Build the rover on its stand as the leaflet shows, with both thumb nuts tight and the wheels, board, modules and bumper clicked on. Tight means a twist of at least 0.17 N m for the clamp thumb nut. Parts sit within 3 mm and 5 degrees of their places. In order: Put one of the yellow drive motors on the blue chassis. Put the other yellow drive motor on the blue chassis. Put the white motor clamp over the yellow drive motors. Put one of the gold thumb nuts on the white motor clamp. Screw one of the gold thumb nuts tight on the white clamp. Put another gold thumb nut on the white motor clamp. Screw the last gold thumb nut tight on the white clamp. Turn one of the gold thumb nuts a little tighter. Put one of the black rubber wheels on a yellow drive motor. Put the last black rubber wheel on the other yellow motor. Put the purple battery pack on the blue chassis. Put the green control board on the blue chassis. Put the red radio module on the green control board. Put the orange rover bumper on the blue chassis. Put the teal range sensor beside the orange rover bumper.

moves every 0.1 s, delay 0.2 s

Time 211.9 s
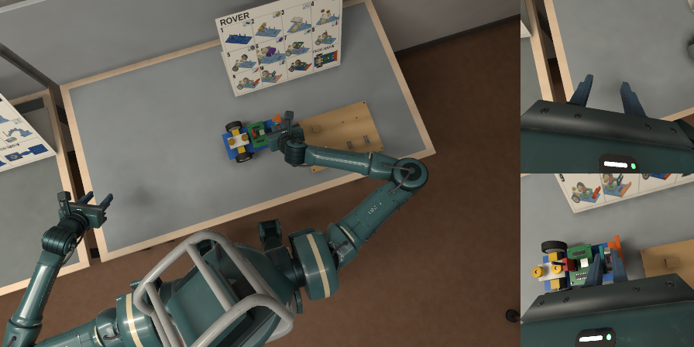C580 R513777340480577561595500531016e594716287 L380761279508579561599500486050e356719172

hold
hold
hold
R500500500
R500501500
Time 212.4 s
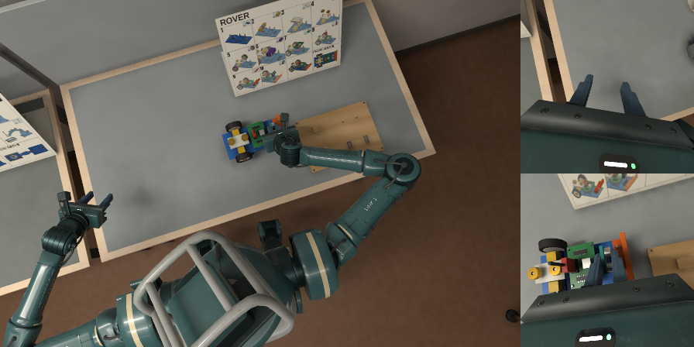C580 R512780340480577561595500532016e593717288 L380761279508579561599500486050e356719172

R499503502500501499500
R499504502
hold
hold
R500500500
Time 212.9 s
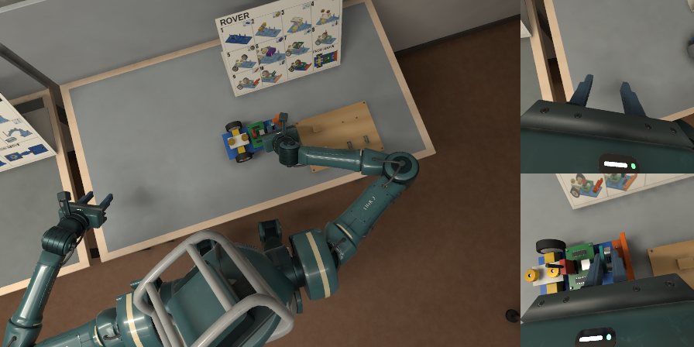C580 R512781341481577561595499531016e592717289 L380761279508579561599500486050e356719172

hold
R500501501
R500504500
R500506500
R500507500
R500505500
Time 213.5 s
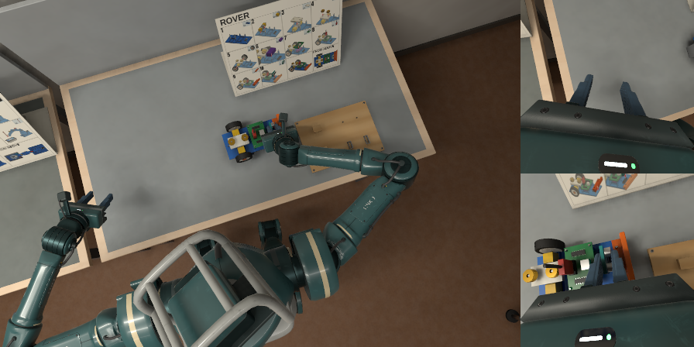C580 R512782341481577561595499531016e592718290 L380761279508579561599500486050e356719172

hold
hold
R500505500
R500509500
R500513500e498500503
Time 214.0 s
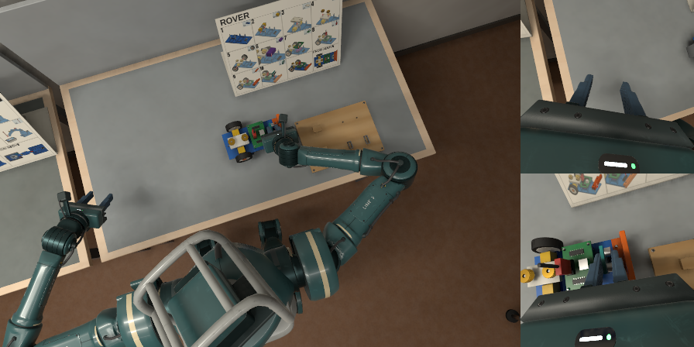C580 R512784341481576561595499531016e592718290 L380761279508579561599500486050e356719172

R500516500
R500516500
R500516500498499500500
hold
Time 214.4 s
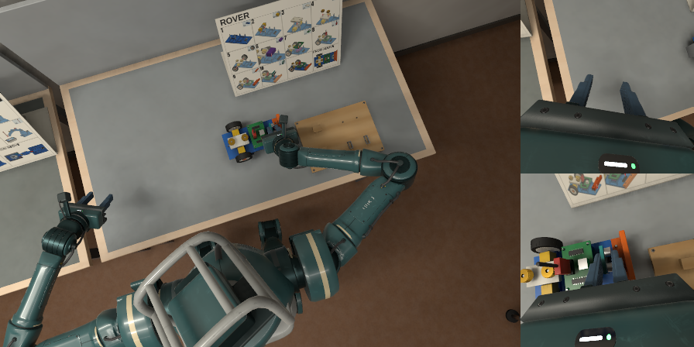C580 R512784341481575563595499531016e591718290 L380761278508579561599500486050e356719172

R500515500
R500511500
R500506500
R500501500
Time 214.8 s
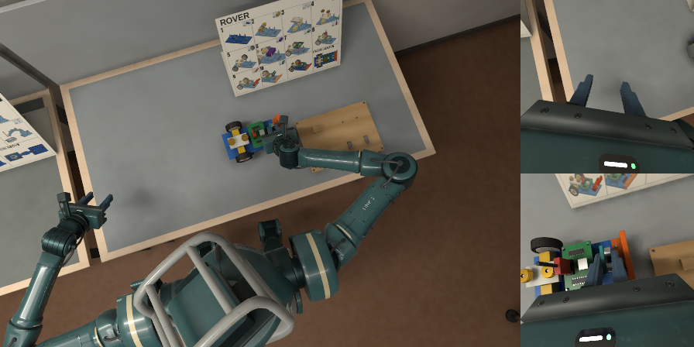C580 R512784341480575563595499531016e592718290 L380761278508579561599500486050e356719172

R500497500
R500496500
hold
hold
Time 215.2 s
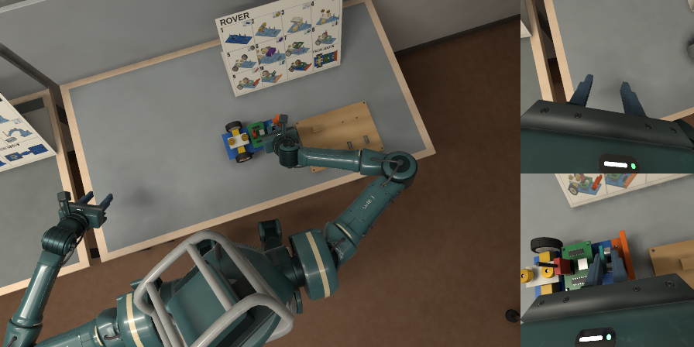C580 R512784341481576562595499531016e592718290 L380761279508579561599500486050e356719172

hold
R500499500
R500501500500500501510
R500501499500500501508
hold
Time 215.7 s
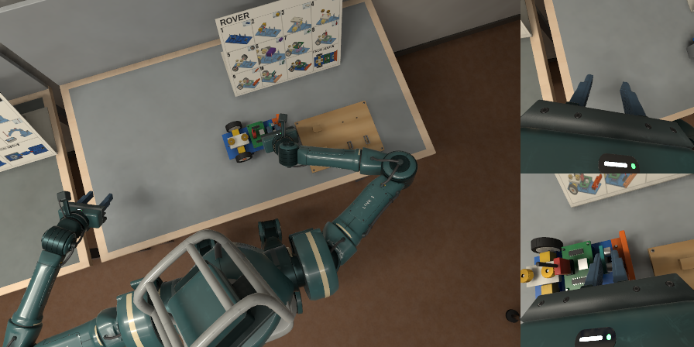C580 R512784341481577561595499531016e592718290 L380761279508579561599500486050e356719172

R500501500
hold
hold
hold
R501491496
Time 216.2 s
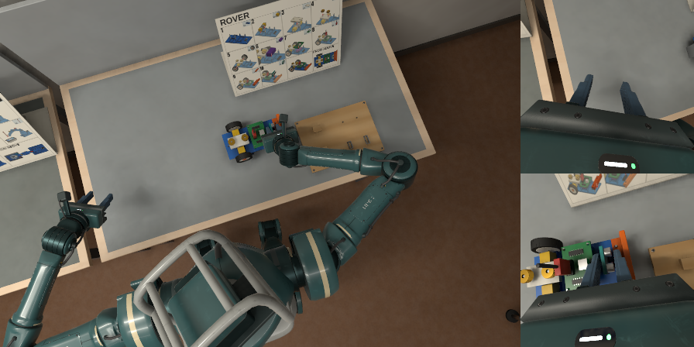C580 R512784341480576561595499531024e592718290 L380761279508579561599500486050e356719172

R502482493
R504476490500499500500
R507475489499497500540
R513477488499493500540
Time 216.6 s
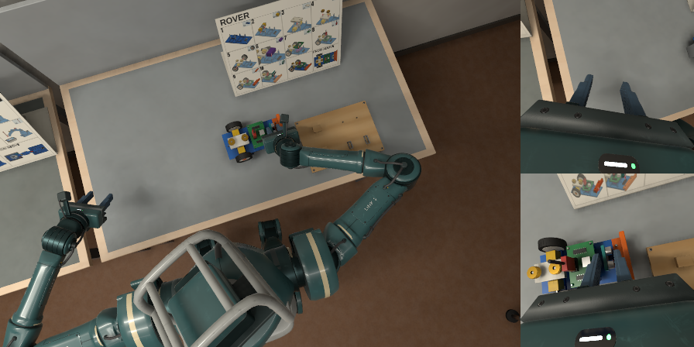C580 R513779339480576561595500531024e593717289 L380761279508579561599500486050e356719172

R520480487499489499540
R527481484498485499540
R531481483498482499535
R530483484499482500500
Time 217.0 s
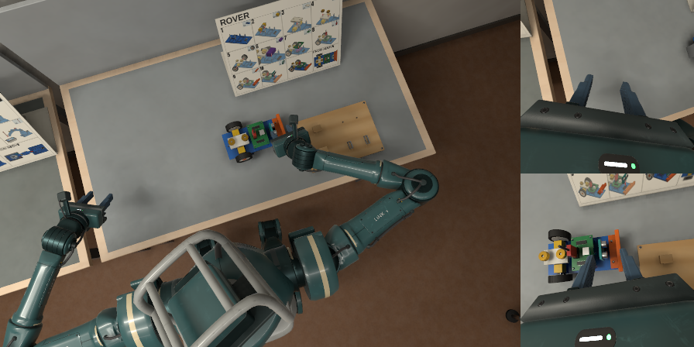C580 R519769334474578557590499543049e602715278 L380761279508579561599500486050e356719172

R525486486499484500500
R519489490500488500500
R513493493500492500500
R507496497500496500500
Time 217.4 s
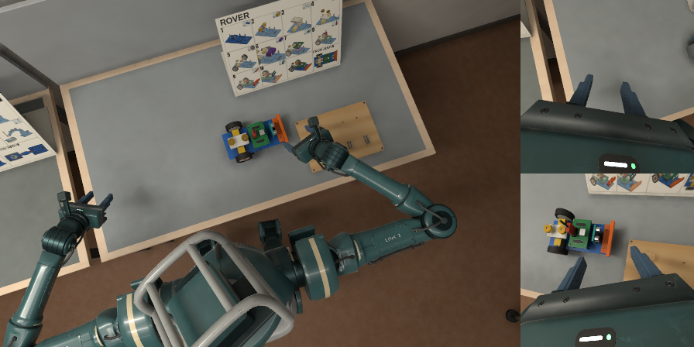C580 R531762327461579548578500563079e612718257 L380761279508579561599500486050e356719172

hold
hold
R500501500
hold
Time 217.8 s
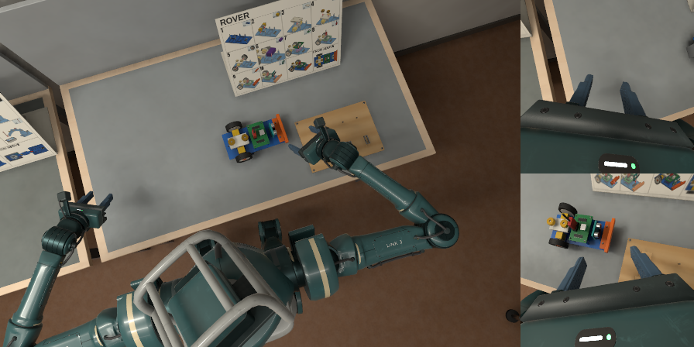C580 R534761326459578546574500567079e613719251 L380761279508579561599500486050e356719172

hold
hold
hold
hold
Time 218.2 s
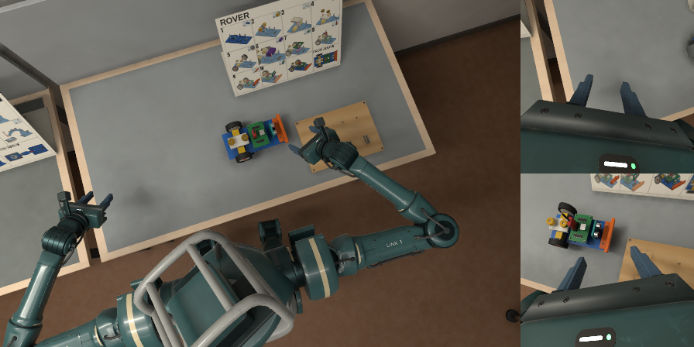C580 R534761326459579546574500567079e613719251 L380761279508579561599500486050e356719172

hold
hold
hold
hold
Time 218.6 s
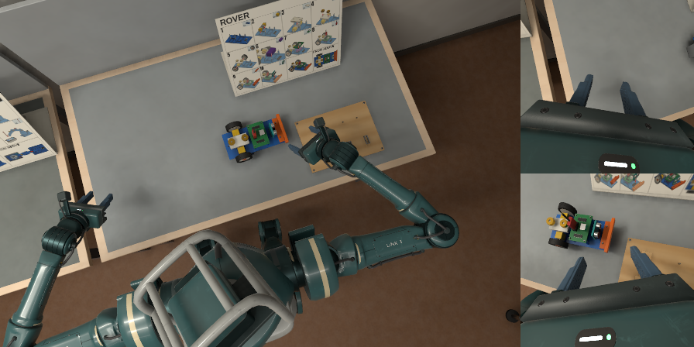C580 R534761326459579546574500567079e613719251 L380761279508579561599500486050e356719172

done
